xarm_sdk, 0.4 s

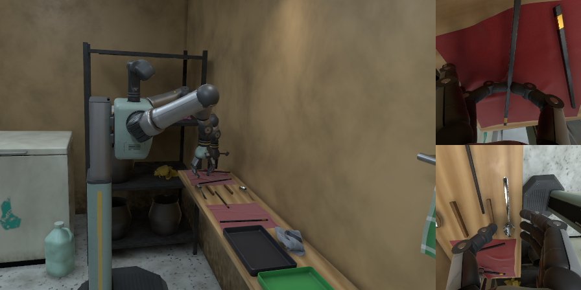R 389 -154 113, -1 0 -100, -100 -2 1, 40, tips 0 -29 145, 23 28 147, 0 28 147, -23 28 147. L 527 135 24, 0 -1 -100, -28 -96 1, 3, tips 0 12 129, 23 -92 138, 0 -8 130, -23 -87 141. Base. Camera -91 -1903 691, 29 93 -23, 96 -29 6
right.set_servo_cartesian([388.9, -154.3, 112.6, 179.5, 0.3, -88.8])
right.set_gripper_position(267)
right.move_thumb(0.0, -29.0, 144.9)
right.move_index(23.0, 28.4, 146.9)
right.move_middle(0.0, 28.4, 146.9)
right.move_ring(-23.0, 28.4, 146.9)
left.set_servo_cartesian([527.4, 134.7, 24.2, 179.4, -0.4, -16.3])
left.set_gripper_position(17)
left.move_thumb(0.0, 11.9, 128.9)
left.move_index(23.0, -91.6, 138.2)
left.move_middle(0.0, -8.4, 130.3)
left.move_ring(-23.0, -86.7, 141.2)
base.move(0.0, 0.0, 0.0)

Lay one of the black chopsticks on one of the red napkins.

right.set_servo_cartesian([388.9, -154.4, 112.6, 179.5, 0.2, -88.8])
right.set_gripper_position(270)
right.move_thumb(0.0, -29.8, 145.6)
right.move_index(23.0, 28.4, 147.0)
right.move_middle(0.0, 28.4, 147.0)
right.move_ring(-23.0, 28.4, 147.0)
left.set_servo_cartesian([519.9, 133.9, 31.1, 179.4, -0.3, -7.3])
left.set_gripper_position(0)
left.move_thumb(0.0, 9.0, 127.3)
left.move_index(23.0, -92.2, 138.2)
left.move_middle(0.0, -3.2, 127.7)
left.move_ring(-23.0, -87.1, 140.9)
base.move(0.1, 0.0, 0.0)
